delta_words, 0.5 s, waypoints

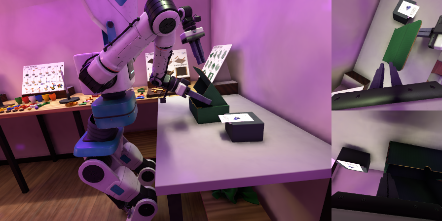R 173 242 781, 85 53 6, -7 1 100, 2. L 188 75 983, 28 96 -10, -82 18 -55, 18. Base. Camera 1170, -3 32 95, 99 10 0

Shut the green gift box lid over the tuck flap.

R right 1 down 1 tipaway 0 close 2 L right 8 down 5 near 81 tipaway 7 cw 28 tipleft 2 open 44
